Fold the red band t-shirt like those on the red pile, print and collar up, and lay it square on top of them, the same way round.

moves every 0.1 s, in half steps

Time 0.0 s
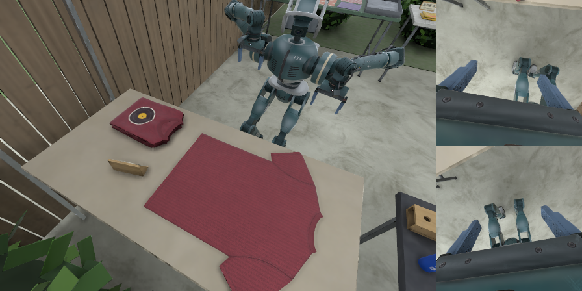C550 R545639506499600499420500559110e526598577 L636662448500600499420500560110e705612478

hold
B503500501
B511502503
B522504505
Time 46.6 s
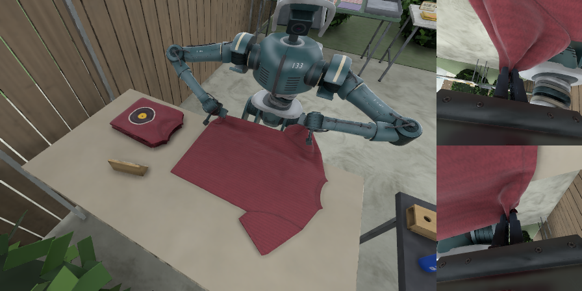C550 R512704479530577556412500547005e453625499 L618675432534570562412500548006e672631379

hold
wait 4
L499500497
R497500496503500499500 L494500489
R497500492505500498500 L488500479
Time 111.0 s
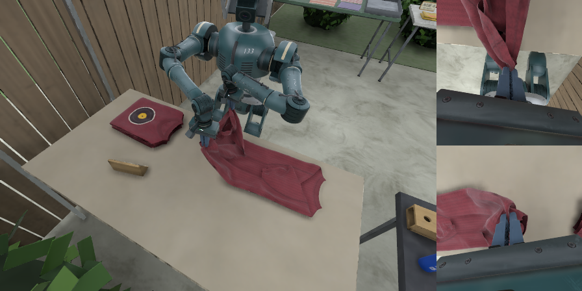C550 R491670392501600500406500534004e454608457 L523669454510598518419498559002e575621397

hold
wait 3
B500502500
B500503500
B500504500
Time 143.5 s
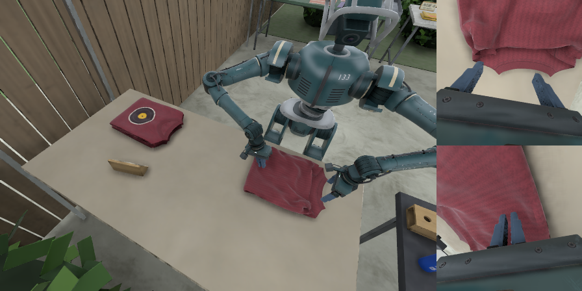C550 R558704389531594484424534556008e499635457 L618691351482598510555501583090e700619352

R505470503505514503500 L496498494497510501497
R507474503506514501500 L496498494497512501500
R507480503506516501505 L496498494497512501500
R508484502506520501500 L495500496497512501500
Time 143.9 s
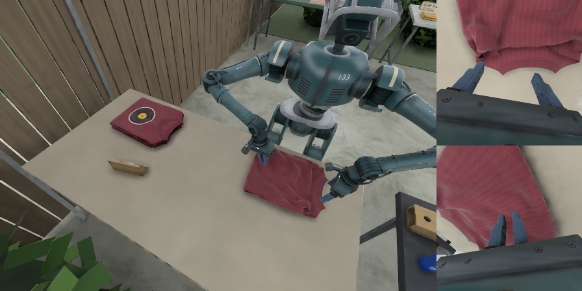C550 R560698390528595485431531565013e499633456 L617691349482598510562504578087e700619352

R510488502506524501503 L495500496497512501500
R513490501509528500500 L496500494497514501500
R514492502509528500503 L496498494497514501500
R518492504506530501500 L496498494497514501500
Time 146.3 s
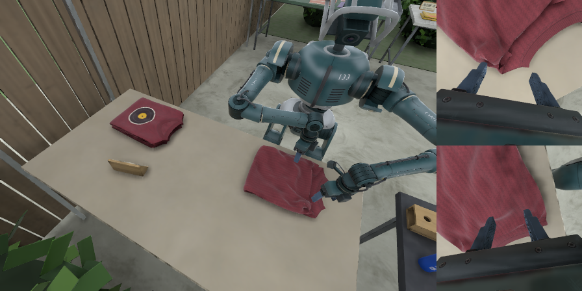C550 R601691392504600496571500571052e527637418 L611691342486599508598513512078e692620349

R534500498502536505505 L495504496497518501500e491494496
R534502498502536505500 L495504497497516501500
R534504498501536503500 L496504498497516501500
R534504498501536503500 L495504497497516501500
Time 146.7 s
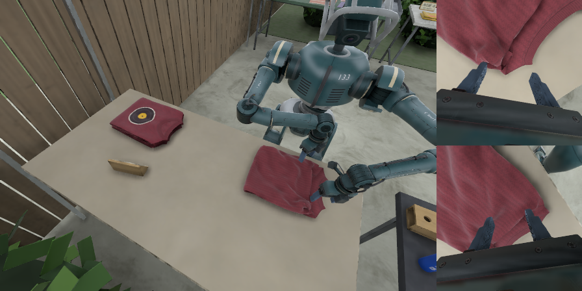C550 R608691391500600497587501549057e535639413 L610692341486599508599514498078e690619349

R534502498500536504504 L495506497497516501497
R531502499502536505500 L495506497496516498500
R531504499503534504500 L494506499496516498500
R529504498501532503500 L494508499497514501500
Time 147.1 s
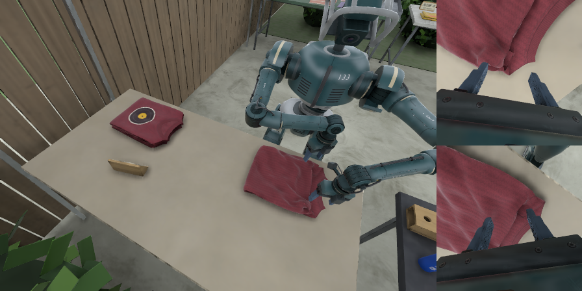C550 R616692391496600498597504524061e544641409 L609693341488599507598513486075e688620348

R529506498500532504505 L496508498497514501500
R528506497502530505500 L496506498497514501500
R525504498501530503500 L494506499497514501500
R525504498501530503500 L494506499498514499500
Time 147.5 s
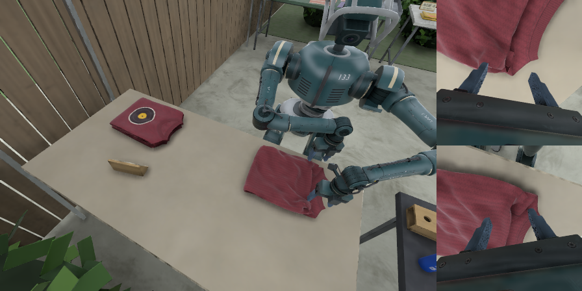C550 R621693391494600500600506503066e551642407 L608694340488599507596513477075e687621348

R522506499501528503503 L494506499498514499500
R521506499501526503500 L496506500499512502500
R517506497501526503500 L496506500499512502497
R514506498501526503500 L496506500498512499497
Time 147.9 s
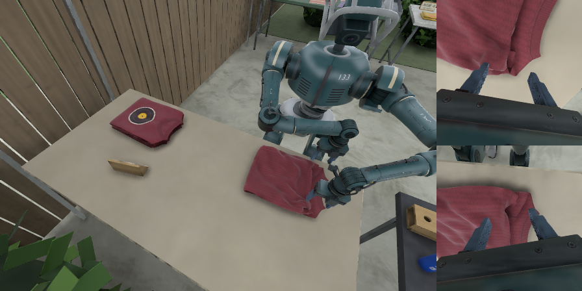C550 R626694390491600503597509480069e557644407 L607696340488599507593513466072e685622348

R515506500501524503503e520498496 L496506500498512499500
R513506500501522503500e518494495 L497506501497510501500
R512508499501520503500e514500498 L498506499497510501500
R509512500501518503500e515508500 L496506498498508499500
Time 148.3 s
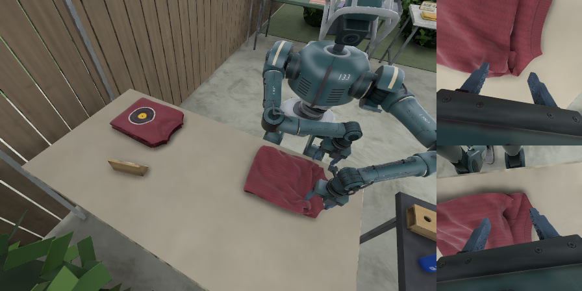C550 R628696390490599505593511465072e561644406 L606697340489599506590513459072e684622348

R507514499498518504500 L496504500500508500500
R505516498498516504500 L497504501500508500500
R505516498499514502500 L498504499497508501500
R503510499
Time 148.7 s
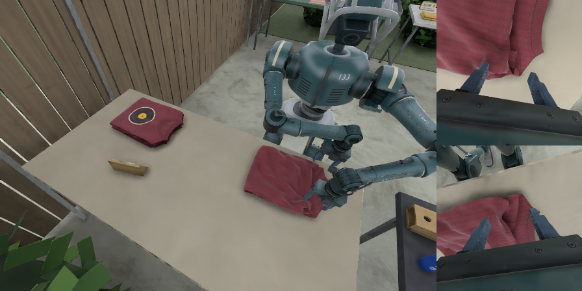C550 R630699390489599506588513453072e563646406 L605698340489599506587512453072e683623347

R500504500500502500500
hold
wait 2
R498504504 L498504499
R496506505 L498508499
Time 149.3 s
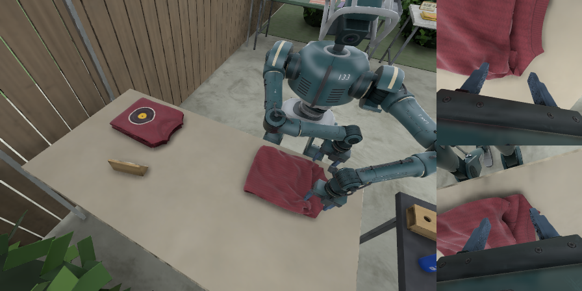C550 R629700390489599506587513453072e563646406 L605698340489599505587512453072e683623347

R495508506 L497510501
R495510506 L497510501
R496510505 L497510501
R496508505 L498510499
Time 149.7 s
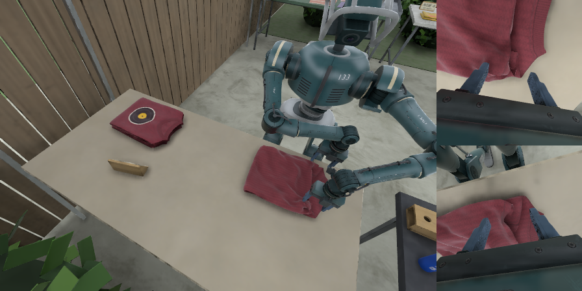C550 R628702391489599506587513453072e562647407 L605701340489599506587512453072e682624347

R496508505500500500503 L498510499
R496510503 L498510499
R496510503 L498510499
R496510503 L498512499
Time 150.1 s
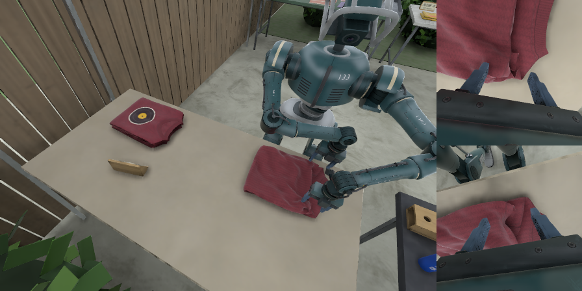C550 R627704392489599506587513453075e561648408 L604703340489599506587512453072e681626347

R496510503 L500512500
R498510504 L500510500
R498510504 L500510500e494500499
R499510502 L500512500e494500499
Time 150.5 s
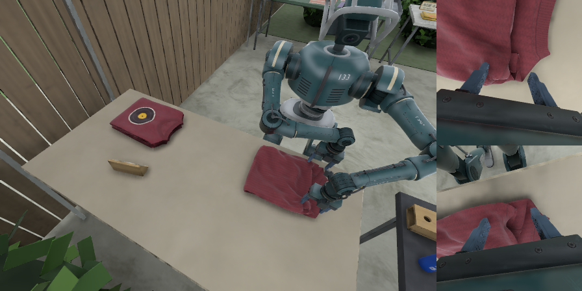C550 R627706393489599506587513453075e561649408 L604705340489599506587512453072e680626347

R500512500501500498500 L500510500
R500512500 L500510500
R500512500 L500510500
R500510500 L500512500
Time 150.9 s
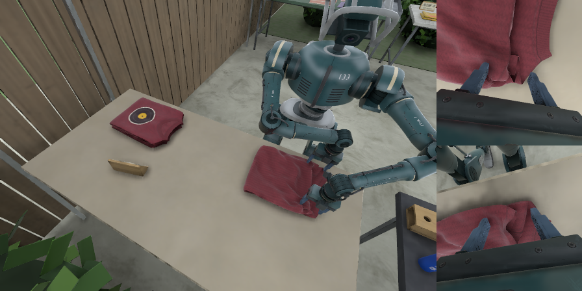C550 R627709393489599506588512453075e560650409 L604708340489599506587512453072e680627347

R500510500 L500512500501500498500
R500512500 L500510500
R500512500 L500510500
R500510500 L500510500
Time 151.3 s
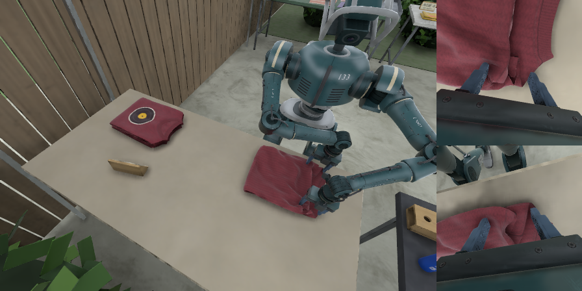C550 R627711393489599506588512453075e561651409 L604710340490599506588512453072e679628347

hold
R500502500 L500502500
hold
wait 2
R500502500 L500502500
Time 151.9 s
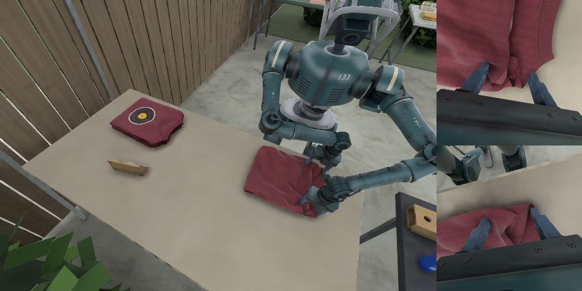C550 R627712393489599506588512453075e561651409 L604711340490599506588512453072e679629347

R500504500 L500504500
R500506500 L500506500
R500506500 L500506500
R500506500 L500506500
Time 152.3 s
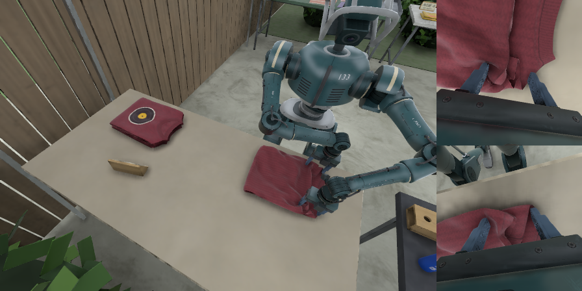C550 R627713393489599506588512453075e561652409 L604712340490599506588512453072e679629347

R500506500 L501508498
R500508500 L501508498
R501508498 L500506500500500500500
R500508500
hold
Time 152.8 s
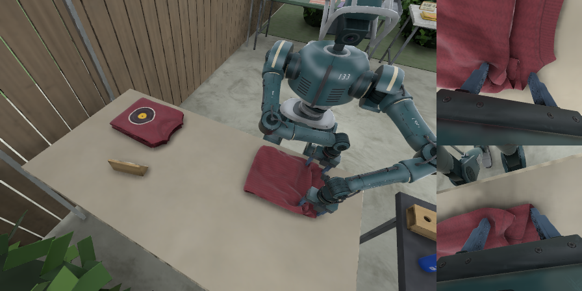C550 R627714393490599506588512453075e561652410 L604712340489599506588512453072e679630348

L502506501
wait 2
R497506501502502501494 L500508500500500500494
R495506502 L497508501501500503500
R492506503501500503490 L496508503503500504492
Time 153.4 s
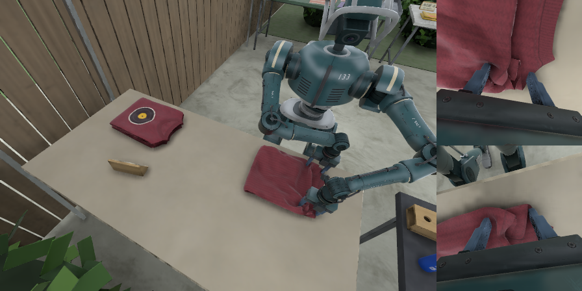C550 R627714393490599505587511453069e560652410 L603712340488599506587513453066e679630348

R492506503 L496508505
R492506503503500504495 L496508505502500501494
R489506504 L496508505503500504500
R489506504504502506494 L496506505503500504494
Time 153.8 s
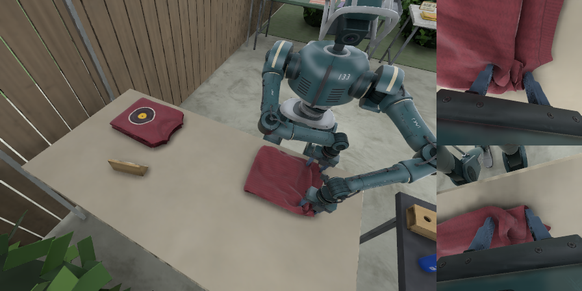C550 R626714394489599506588512453057e560652410 L602712341486599507587516453055e679631348

R489506504 L496508505503500504500
R489508504504500506494 L494508504503500504494
R489508504 L494508504503500504500
R489506504504500506494 L496508505503500504494
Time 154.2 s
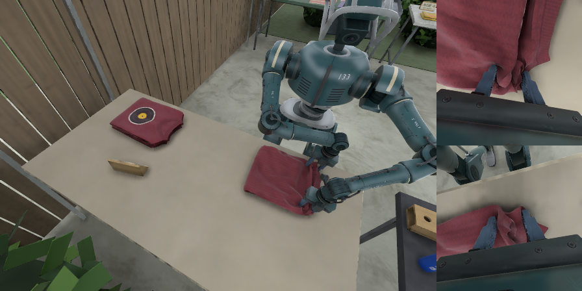C550 R625714394487599507587515453046e560652410 L601712341484598509587518454044e679631348

R489508504504500506500 L496508505502500505500
R491506505506500507494 L496508505504500506493
R489508504506500507500 L493508506506500507500
R489506504505502509493 L494506504504500506494
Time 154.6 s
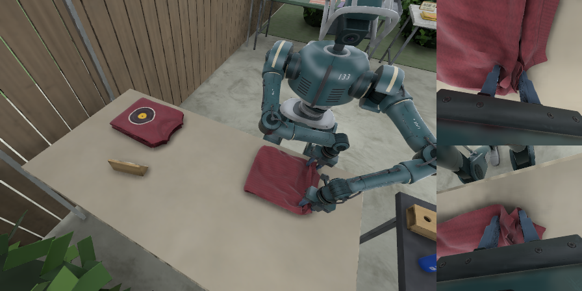C550 R623714395483598509587519454035e561652409 L600712342479597511586523454033e680632348

R489508506505502509500 L496508505506500507500
R491506505507500510494 L496508505506500507492
R489508504507500512500 L493508506504500506500
R491506505507500510493 L494506504501500503492
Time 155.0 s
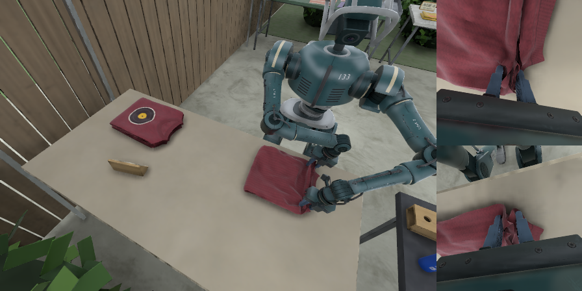C550 R622714395478597512585525454024e563651409 L599712342475596514585528455023e682633348

R489506506506500507500 L494506504
R491506505503500504493 L494506504500500500490
R491506505 L494506504
R492504503502500501492 L494508504500500500492
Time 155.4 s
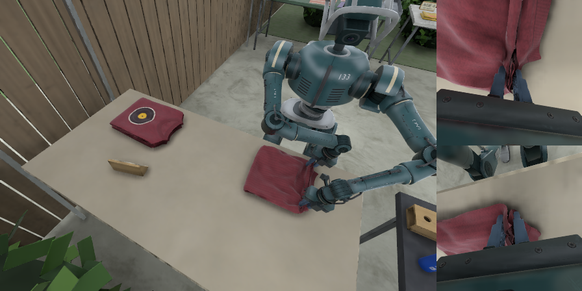C550 R621714396474596513584529455015e563651409 L598712343474596514584529455015e681633348

R492506503
R495506502502500501494 L498508504501500498493
R496506503502500501494 L499508502501500498493
R497508501500500500494 L499508502500500500494
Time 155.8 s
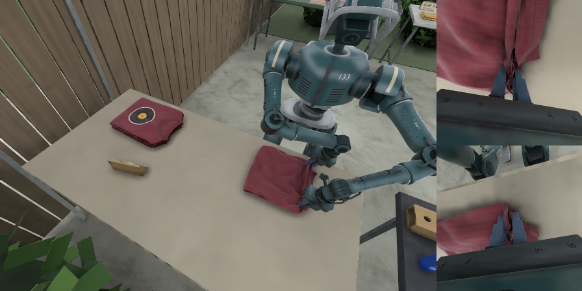C550 R620714396474595514584530455012e563651409 L597712344474596514584529455013e681633348

hold
hold
hold
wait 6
R496496503 L497498501501502498500
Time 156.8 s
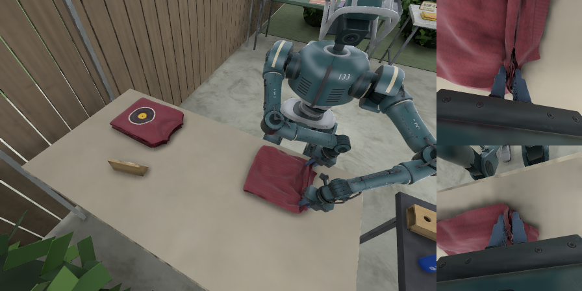C550 R620714396474595514584530455011e563651409 L597711344474596514584530455013e681633348

R496486503 L497488501
R496476503501502498500 L496478503499500497500
R496468503 L494468504499500497500
R494464504499500497500e485472491 L492464503499500497500
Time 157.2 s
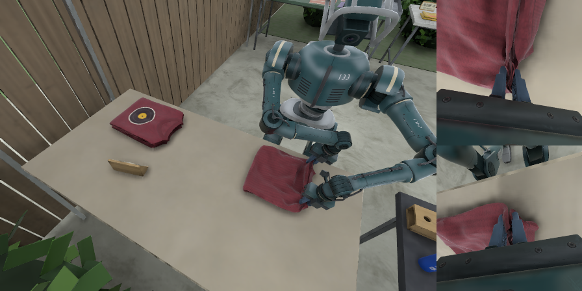C550 R619708397475596514584529454011e561649408 L596706344476596514585528455012e681631348

R493460506e482460487 L492462503499500497500
R493460506499500497500e483464490 L489460504499502497500
R493460506500500496500e482462492 L489460506499500497500
R489460506500500496500e479458493 L489460506497500496500
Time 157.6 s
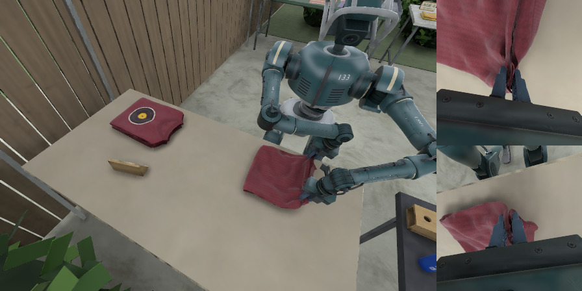C550 R617699398478597513585526454011e557641406 L594697345478597513585525454012e679627347

R489462506499500497500e480464495 L489462506
R490466507499500497500e483478499 L487468505499500497500
R489470506499500497500e478472499 L487472505499500497500
R489474506e484464497 L487474505499500497500
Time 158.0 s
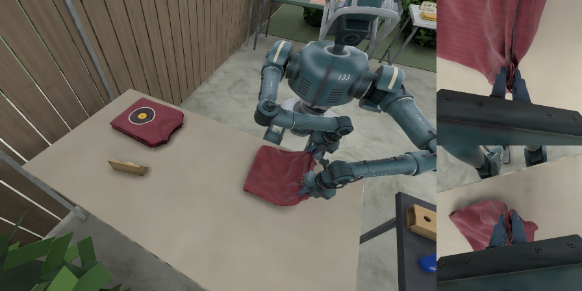C550 R615692399480597512586523454011e553634405 L592691346480597512586523454012e676623347

R491480505498500499500e490470498 L491480505
R496490505e494484499 L495488502498500499500
R499496502
hold
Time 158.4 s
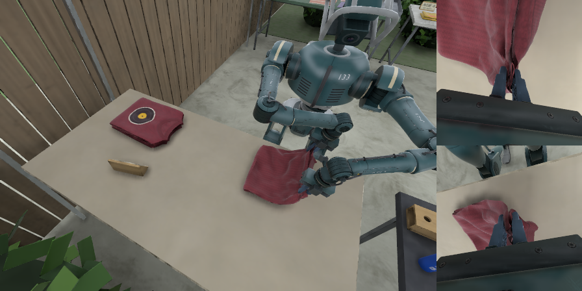C550 R614689400480597511586523454011e551630405 L591688347481598511586522454012e675621347

hold
hold
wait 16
R495488502501500498500 L494486504
R489474504499500497500 L489472506498500499500
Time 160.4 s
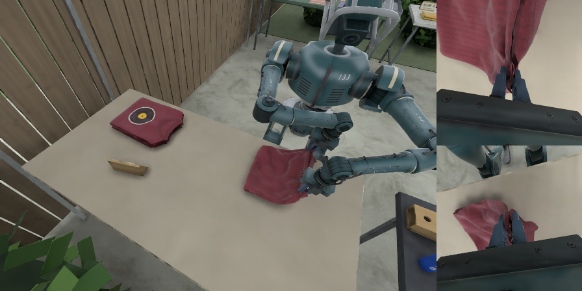C550 R613688400481598511586522454011e550629405 L590686347481598511586522454012e675621347

R486464507499500497500 L483464508497500496500
R485460508499500497500e479466503 L481460509
R482454509497500496500e473450505 L480454510497500496500
R480450510498500495500e470454508 L478450510497500496500
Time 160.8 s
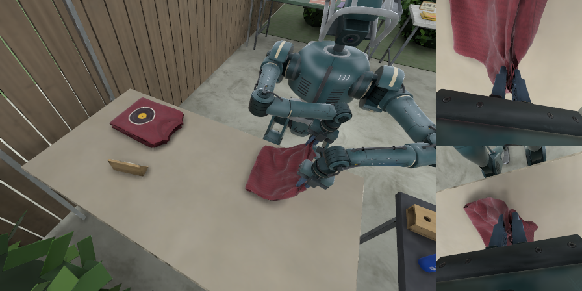C550 R610678402483598509586519453011e545622406 L586677350484598509586519453012e670617347

R479448512498498495500 L473448511497500496500
R477446511498498495500 L472446513497500496500e464464505
R474444512498500495500e463462518 L470442512495500496500
R474442514498500495500e463444522 L469442514496500494500
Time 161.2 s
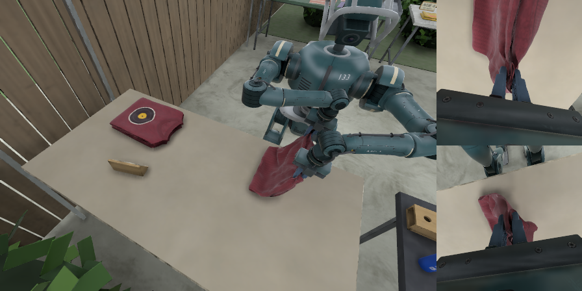C550 R604666405488599507587514453011e538614409 L579664353487599507587515453012e663609348

R472442513498500495500e461448526 L466442515496500494500
R469442514498500495500e460466528 L464444516496500494500
R468444516496500494500e460476530 L463444518496500494500
R468444516496500494500e461476532 L464446516496500494500
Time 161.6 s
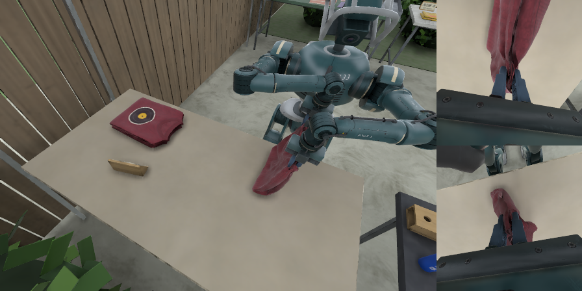C550 R598653408493600504588509453011e529605415 L572652357492600504588509453012e653602351

R473446511498500495500 L467446513496500494500
R476446509498500495500e471464533 L472446509496500494500
R481448507498500495500e474452536 L478448505495500496500
R485450504498500495500e481460531 L482450505495500496500
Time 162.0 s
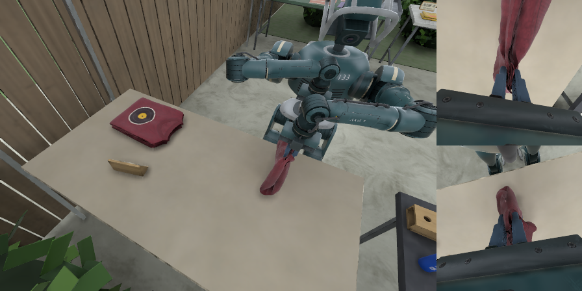C550 R593641410497600502588504453011e522597423 L566641359496600501588504453012e644596356

R489452499498500495500 L486452502497500496500
R490456498498500495500 L487456499497500496500
R492462498497500496500 L490462498497500496500
R494468499 L492468498497500496500
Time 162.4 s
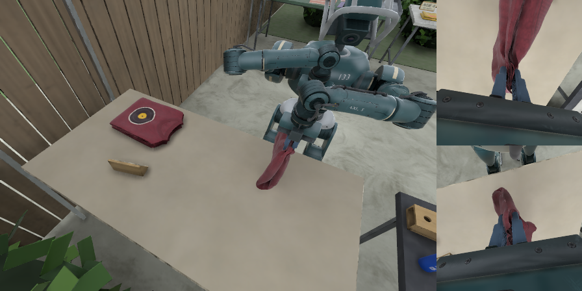C550 R591632409500600500588500453011e520593427 L563631359499600500588501453012e638591360

R498482499 L496480500499500497500
R500494500
hold
R500500500 L501500498
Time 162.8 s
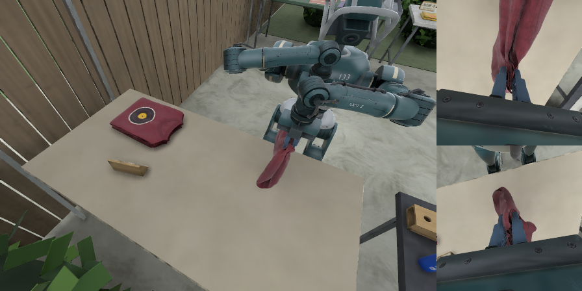C550 R590631409500600500588500453011e520592428 L563630359500600500588500453012e637590361

hold
hold
hold
hold
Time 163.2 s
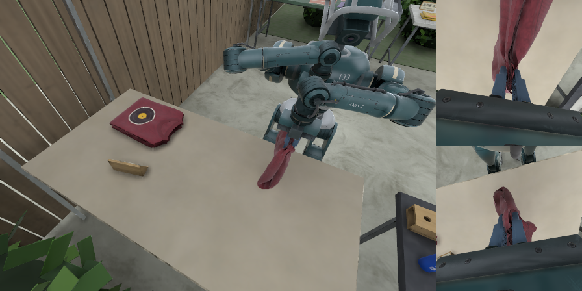C550 R590631409500600500588500453011e520592428 L563630359500600500588500453012e637590361

hold
hold
hold
R495500502499494497500 L507500494500492500500
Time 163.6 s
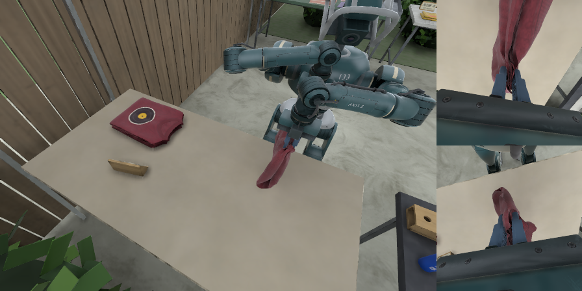C550 R590631409500600500589500454011e520592428 L563630359500600500588500453012e637590361

R491500505499488497500e489496515 L514498489500486500500
R489498504498484499500e489488519 L519498487500484500500
R489498504500482500500e491492515 L521498488498482499500
R488498503500482500500e490500511 L523500489500482500500
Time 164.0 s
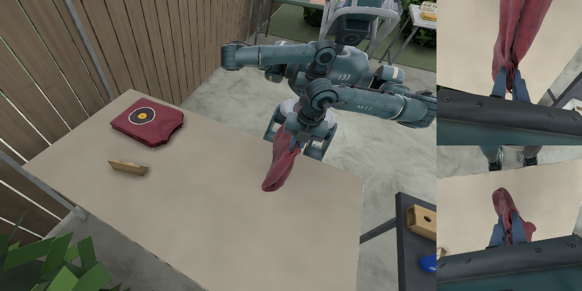C550 R588631410501600500594499465010e517591431 L568630356500600500594500465012e641590359

R486500502500482500500 L522500490500482500500
R487500500500480500500 L523500489500480500500
R487500500500478500500e490498513 L525498489500478500500
R484498501500478500500e488488521 L527498490500478500500
